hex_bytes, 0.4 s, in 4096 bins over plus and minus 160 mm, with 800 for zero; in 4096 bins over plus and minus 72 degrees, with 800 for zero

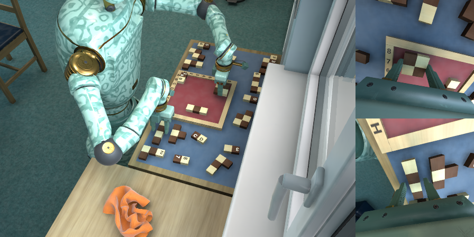R -129 1072 820, -4 99 -13, 95 0 -31, 45. L 138 1056 1024, -1 100 1, -33 1 -94, 59. Base. Camera 1100, -4 78 63, 100 5 0

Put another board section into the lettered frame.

8057FB83A80080080096E7FB8058588008008008EE800800800
